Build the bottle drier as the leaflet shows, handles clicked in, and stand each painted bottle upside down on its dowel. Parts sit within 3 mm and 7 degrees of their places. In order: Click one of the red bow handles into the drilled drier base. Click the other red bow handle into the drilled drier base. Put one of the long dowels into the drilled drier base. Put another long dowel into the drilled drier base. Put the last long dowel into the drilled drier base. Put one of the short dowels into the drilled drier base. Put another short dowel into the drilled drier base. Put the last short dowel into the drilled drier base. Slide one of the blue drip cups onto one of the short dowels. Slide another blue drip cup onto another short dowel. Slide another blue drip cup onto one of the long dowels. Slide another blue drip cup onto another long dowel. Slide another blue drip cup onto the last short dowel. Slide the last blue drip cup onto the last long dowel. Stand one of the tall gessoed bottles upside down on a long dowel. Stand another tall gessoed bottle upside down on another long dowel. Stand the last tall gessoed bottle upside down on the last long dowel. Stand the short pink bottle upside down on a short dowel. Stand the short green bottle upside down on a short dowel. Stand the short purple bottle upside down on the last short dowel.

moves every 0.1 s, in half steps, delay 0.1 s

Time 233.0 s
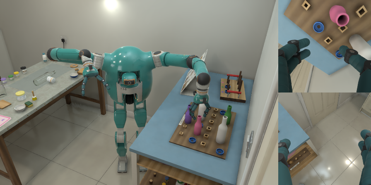C531 R435670548531564430409500460126t500425646i512574647m488574647e355647628 L585709534500599489598503522054t500536645i512465647m488465646e587660615

L479558483498520496500
L494568496498512500500
L500574500
L500570500
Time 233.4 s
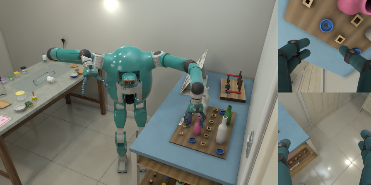C531 R435670548531564430409500459126t500425646i512574647m488574647e355647628 L579722529501599489600500506054t500536645i512465647m488465646e583666610

L498556500
L500538500
L500522500
L500510500
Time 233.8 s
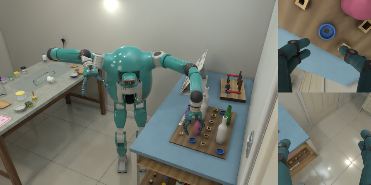C531 R435670548531564430409500459126t500425646i512574647m488574647e355647628 L579734529500599488600500506054t500536645i512465647m488465646e584671610

hold
hold
hold
L506520508
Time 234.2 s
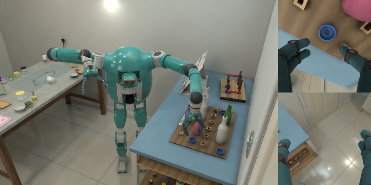C531 R435670548531564430409500459126t500425646i512574647m488574647e355647628 L579735529500599488600500506054t500536645i512465647m488465646e584672610

L509542513
L507552510
L502552504
L500544500
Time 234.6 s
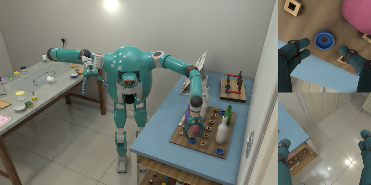C531 R435670548531564430409500459126t500425646i512574647m488574647e355647628 L580744531500599488600500506054t500536645i512465647m488465646e586675612

L500532500
L500516500
hold
hold
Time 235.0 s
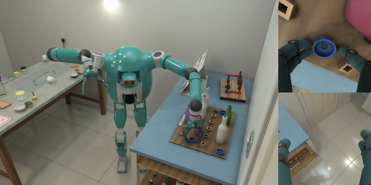C531 R435670548531564430409500459126t500425646i512574647m488574647e355647628 L580750531500599488600500506054t500536645i512465647m488465646e586679611

Lt500496500i500504500m500504500
Lt500495500i500505500m500505500
Li500505500m500505500
Lt500495500i500505500m500505500
L500500500500500498500t500495500i500505500m500505500
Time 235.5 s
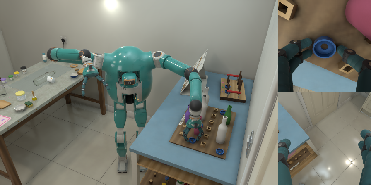C531 R435670548531564430409500459126t500425646i512574647m488574647e355647628 L580750531500599488600500506046t500532645i512469647m488469647e586679611

Lt500495500i500505500m500505500
Lt500495500i500505500m500505500
Lt500501500i500505500m500501500
Lt500498500i500502500m500501500
Lt500494499i500503499m500504499
Lt500492498i500504499m500505499
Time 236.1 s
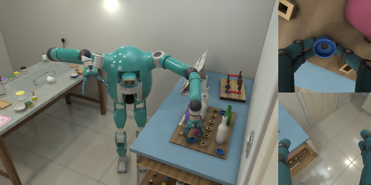C531 R435670548531564430409500459126t500425646i512574647m488574647e355647628 L580750531501599488600500506037t500528646i512473647m488473647e586679611

Lt500495499i500503499m500503499
Lt500495499i500504499m500504499
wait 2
L500478500
L500452500
L500426500
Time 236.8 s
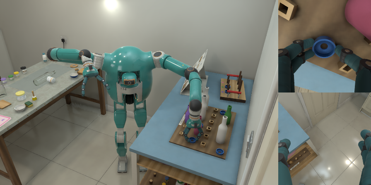C531 R435670548531564430409500459126t500425646i512574647m488574647e355647628 L580750531501599488600499506037t500527646i512473647m488474647e586678611

L502410500
L504400500
L508400502498502502500
L523406513496504504500
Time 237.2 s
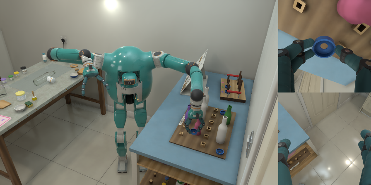C531 R435670548531564430409500459126t500425646i512574647m488574647e355647628 L581730531501599488600500506037t500527646i512473647m488474647e587669613

L545416525496504506500
L562432538494504508500
L573448546491504510500
L581466555493504510500
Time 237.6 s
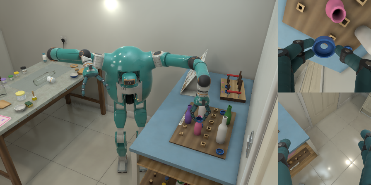C531 R435670548531564430409500459126t500425646i512574647m488574647e355647628 L589711537497599483600504503037t500527646i512473647m488474647e593661620

L585476559493504510500
L584484561493504510500
L584490563494504508500
L582494567494504508500
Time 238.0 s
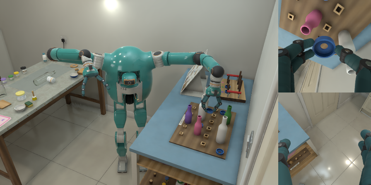C531 R435670548531564430409500459126t500425646i512574647m488574647e355647628 L607705549489597478599511499037t500527646i512473647m488474647e604660635

L578498569494504506500
L576502571496502504500
L574502575496502504500
L572502576496504502500
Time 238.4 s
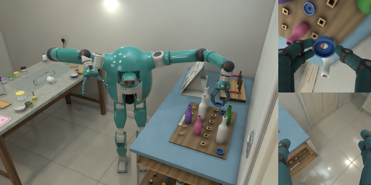C531 R435670548531564430409500459126t500425646i512574647m488574647e355647628 L622704563485595474599515496037t500527646i512473647m488474647e611660650

L567502580
L563502584500502498500
L559502586500502498500
L555502589500504496500
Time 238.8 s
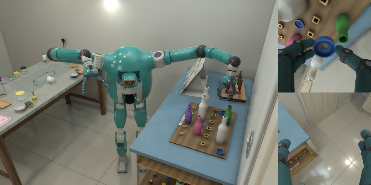C531 R435670548531564430409500459126t500425646i512574647m488574647e355647628 L639705582484595472599515493037t500527646i512473647m488474647e614658664

L553500591500504494500
L551498591500502494500
L549498593502502494500
L545496593502502492500e493488556
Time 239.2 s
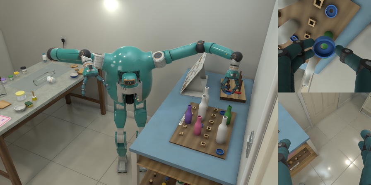C531 R435670548531564430409500459126t500425646i512574647m488574647e355647628 L651705602486595472599512491037t500527646i512473647m488474647e614654677

L545496593502502492500
L545494593504502492500
L544492595505502490500
L545488593502502492500
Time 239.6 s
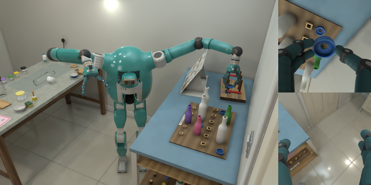C531 R435670548531564430409500459126t500425646i512574647m488574647e355647628 L661704623491596475599506490037t500527646i512473647m488474647e612651689

L545486589502502492500
L543486579502502494500
L538484564502502496500e501506510
L529486546
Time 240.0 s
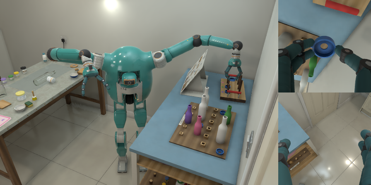C531 R435670548531564430409500459126t500425646i512574647m488574647e355647628 L671701642496597476599501488037t500527646i512473647m488474647e609649695

L522490531500502498500
L513496517
hold
hold
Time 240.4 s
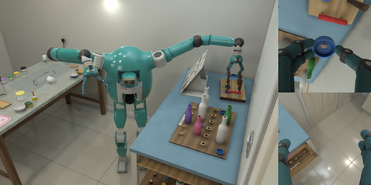C531 R435670548531564430409500459126t500425646i512574647m488574647e356647628 L676699650497597476599500487037t500527646i512473647m488474647e610650695

hold
B496502499
B488506496
B478511494
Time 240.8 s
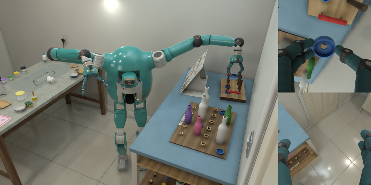C531 R434671548531564430408500460126t500425646i512574647m488574647e356647629 L676699650497597476599500486037t500527646i512473647m488474647e610650696

B469515492
B462519490
B456523487
B450526486
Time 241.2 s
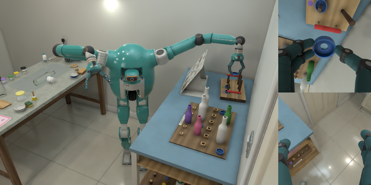C531 R437670565529564429407500462126t500425646i512574647m488574647e360647645 L681699660497597476599500484037t500527646i512473647m488474647e616650705

B446528485
B443530484
B441530483
B440530483
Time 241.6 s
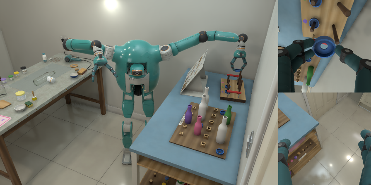C531 R443670592526564428406500467126t500425646i512574647m488574647e369647674 L691699675495597476598500479037t500527646i512473647m488474647e628650723

B441530483
B443530484
B446528485
B451525486
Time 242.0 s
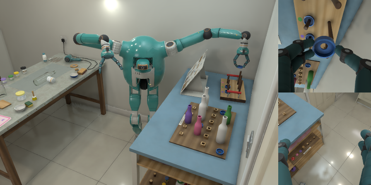C531 R450670621522564427404500472126t500425646i512574647m488574647e381647707 L703699691494597477597500474037t500527646i512473647m488474647e642650742

B457522487
B463519489
B471515492
B479510494
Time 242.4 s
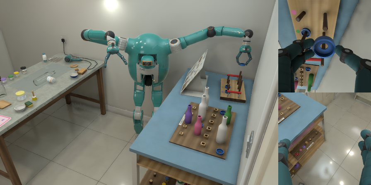C531 R457670641519564426403500475126t500425646i512574647m488574647e391647731 L711699702493597477596500471037t500527646i512473647m488474647e653650755

B488506496
hold
hold
hold
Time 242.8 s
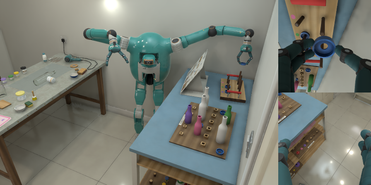C531 R458670645518564426403500476126t500425646i512574647m488574647e394647738 L713699704493597477595500470037t500527646i512473647m488474647e657650759

hold
hold
hold
hold
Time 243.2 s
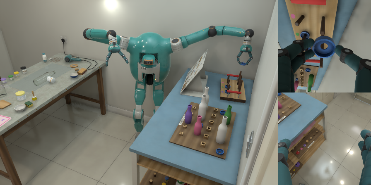C531 R458670645518564426403500476126t500425646i512574647m488574647e394647738 L713699704493597477595500470037t500527646i512473647m488474647e656650759

hold
hold
hold
L496518498502500500500
L492536497506500499500
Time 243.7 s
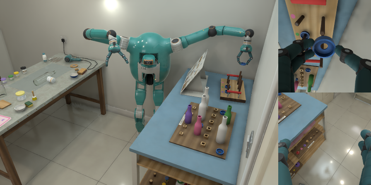C531 R458670645518564426403500476126t500425646i512574647m488574647e394647738 L713699704493597477595500470037t500527646i512473647m488474647e656650759

L493544495506502499500
L496544496504502500500
L498544498
L498544500502500500500
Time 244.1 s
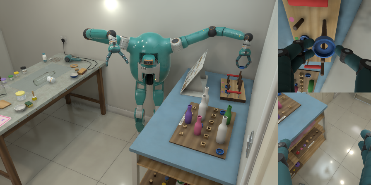C531 R458670645518564426403500476126t500425646i512574647m488574647e394647738 L712706703493598480595500469037t500527646i512473647m488474647e657651759

L498548502500500500500
L500554502496500500500
L502558502490500503500
L502560502488500503500e505518507
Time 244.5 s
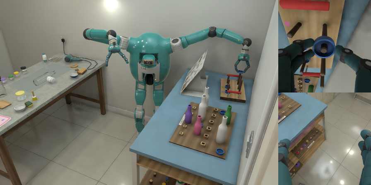C531 R458670645518564426403500476126t500425646i512574647m488574647e394647738 L711719703493598480595501469037t500527646i512473647m488474647e657652759

L502560504484500504500
L501558506483500506500t500493498m500505499
L501558506486500504500i500505499
L502556502492500501500t500492498
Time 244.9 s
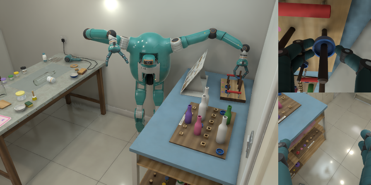C531 R458670645518564426403500476126t500425646i512574647m488574647e394647738 L712732703489595469595501469036t500527646i512473647m488474647e658656760

L500548502496500500500
L500534502t500493498
L500518502m500506499
hold
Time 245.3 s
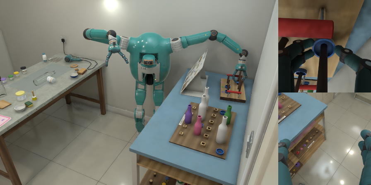C531 R458670645518564426403500476126t500425646i512574647m488574647e394647738 L711742703488593465595501469036t500526645i512473647m488474647e659659758

hold
hold
Lt500495498i500504499m500504499
Lt500498500i500501500m500502500
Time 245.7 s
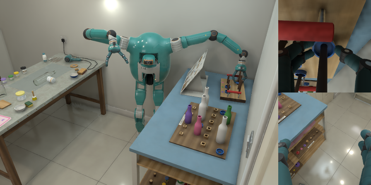C531 R458670645518564426403500476126t500425646i512574647m488574647e394647738 L711743703488593465595500469036t500526645i512473647m488474647e659659758

Lt500501500i500499500m500499500
Lt500502500i500498500m500498500
Lt500503500i500496500m500496500
Lt500504500i500495500m500496500
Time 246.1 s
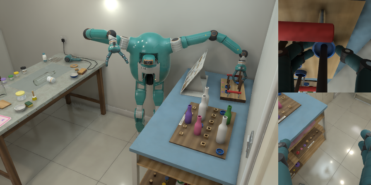C531 R458670645518564426403500476126t500425646i512574647m488574647e394647738 L712743703488593465595500469039t500528645i512472647m488472647e659659758

Lt500507500i500493500m500493500
Lm500495500
hold
hold
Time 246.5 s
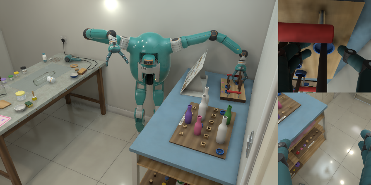C531 R458670645518564426403500476126t500425646i512574647m488574647e394647738 L712743704488593465595500469049t500533645i512467647m488467647e659659758

L500496500
L500480500
L500458500t500501500m500499500
L500436500
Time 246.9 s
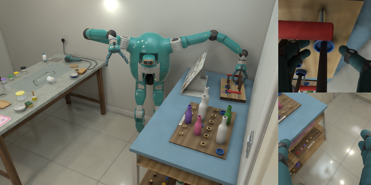C531 R458670645518564426403500476126t500425646i512574647m488574647e394647738 L712741703488593465595500469054t500536645i512465647m488465647e659658759

L500424498e493486525
L498414498500496502500
L498408498500492504500
L500416500504484504500
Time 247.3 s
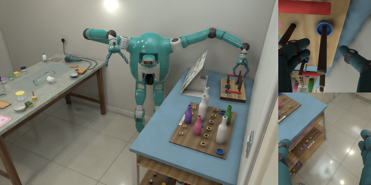C531 R458670645518564426403500476126t500425646i512574647m488574647e394647738 L712725703489593465595500470055t500536645i512465647m488465647e657655764

L500430498511474505500
L500446496513468505500
L498462496511468505500
L498476498510468503500
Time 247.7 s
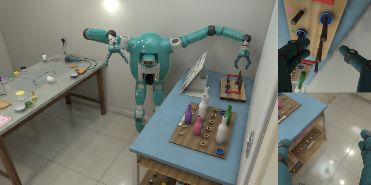C531 R458670645518564426403500476126t500425646i512574647m488574647e394647738 L712709703492595470599504488055t500536645i512465647m488465647e656649764

L500484500510466503500
L500486500508466503500
L500488498508466503500
L500490498510466501500e498496496
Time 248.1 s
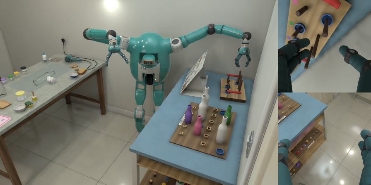C531 R458670645518564426403500476126t500425646i512574647m488574647e394647738 L712704703497597476599507513055t500536645i512465647m488465647e654646763

L498492498510466501500
L498490498508466501500
L500488500508466499500
L500486500506466499500
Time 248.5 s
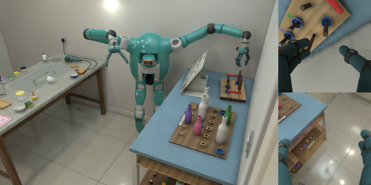C531 R458670645518564426403500476126t500425646i512574647m488574647e394647738 L711702703502598483592506539055t500536645i512465647m488465647e654645762

L500484500506468499500
L500482500506472497500
L500482498506476497500
L500484498504480500500
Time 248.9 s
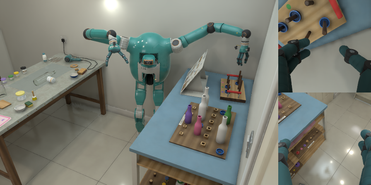C531 R458670645518564426403500476126t500425646i512574647m488574647e394647738 L712698703506599488580502560055t500536645i512465647m488465647e653643760

L498488498502486500500
L500492500
L500496500500498500500
L500500500
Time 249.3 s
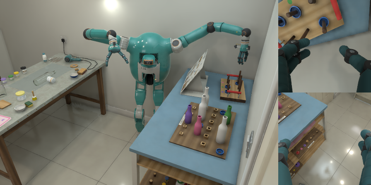C531 R458670645518564426403500476126t500425646i512574647m488574647e394647738 L711696703508599491573500569055t500536645i512465647m488465647e652642759

hold
B501500500
B506498499
B516495497
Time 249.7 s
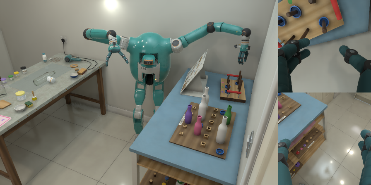C531 R458670645518564426403500476126t500425646i512574647m488574647e394647738 L711696703508599491572500569055t500536645i512465647m488465647e652642759

B528491494
B540487492
B549484491
B555482490
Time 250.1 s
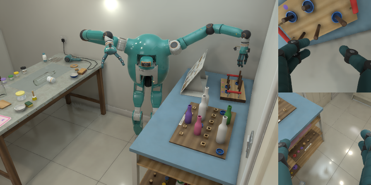C531 R450670633517564425402500478126t500425646i512574647m488574647e389647729 L704696686508599491574501568055t500536645i512465647m488465647e647642746

B558481489
B559480488
B559480488
B557481489
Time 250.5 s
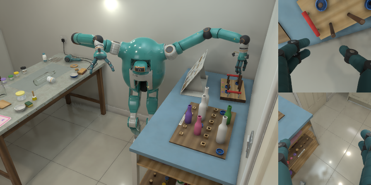C531 R433670611514564425402500481126t500425646i512574647m488574647e376647710 L689696655508599491576500565055t500536645i512465647m488465647e635642718

B552483490
B544486491
B535489493
B524492495
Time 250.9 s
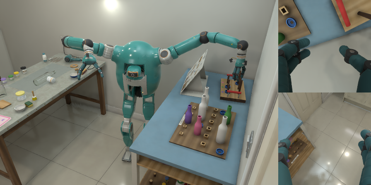C531 R418671592512564425401500484126t500425646i512574647m488574647e364647692 L676695629507599491578500563055t500536645i512465647m488465647e623642692

B512496498
B506498499
B510498498
B522495496
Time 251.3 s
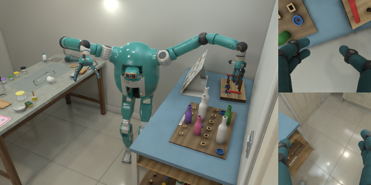C531 R415670588512564424401500485126t500425646i512574647m488574647e360647687 L673695623507599490578500562055t500536645i512465647m488465647e619642684

B535492494
B545490492
B553488491
B559486490
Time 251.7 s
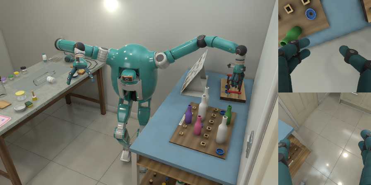C531 R405671574510564424401500487126t500425646i512574647m488574647e354647677 L664696604507599490580500560055t500536645i512465647m488465647e613642670

B562486489
B562486489
B560486489
B557487490
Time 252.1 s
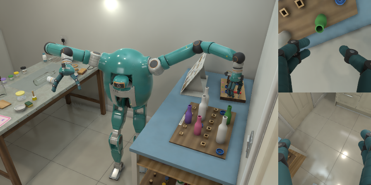C531 R389671552508564424400500490126t500425646i512574647m488574647e341647656 L649696573507599490582500558055t500536645i512465647m488465647e600642641

B551488491
B543490493
B533492494
B523495496
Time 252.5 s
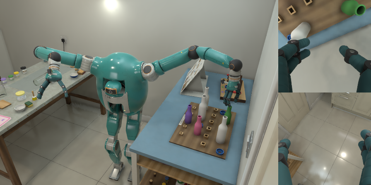C531 R376671534506564424400500493126t500425646i512574647m488574647e330647639 L636696549507599490583500556055t500536645i512465647m488465647e588642617

B511498498
hold
hold
hold
